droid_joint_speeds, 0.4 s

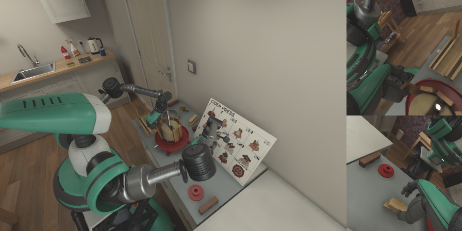R joints 118 39 -128 78 -45 98 38, 465 -253 74, 0 -1 -100, -98 19 0, 44, tips 15 18 124, 24 76 125, 6 76 125, -10 40 66, -21 38 59. L joints 118 17 -102 89 127 -110 -139, 409 45 180, 10 -2 -99, 84 -53 10, 6, tips 15 -37 124, 24 -57 125, 7 -57 125, -10 -43 56, -22 -42 51. Torso joints 219. Base. Camera 59 -579 831, 48 60 -64, 72 -69 -11

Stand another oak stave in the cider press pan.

[-0.02, -0.01, 0.00, -0.02, 0.00, 0.00, -0.01, 0.55, 0.000, 0.000, 0.000, 0.000, 0.000, 0.000, 0.000, 0.000, 0.000, 0.000, 0.000, 0.000, 0.000, 0.000, 0.000, -0.07, -0.10, -0.05, -0.24, 0.05, -0.10, -0.14, 1.00, 0.000, 0.000, 0.000, 0.000, 0.000, 0.000, 0.000, 0.000, 0.000, 0.000, 0.000, 0.000, 0.000, 0.000, 0.000, 0.004, 0.000, 0.000, 0.000]
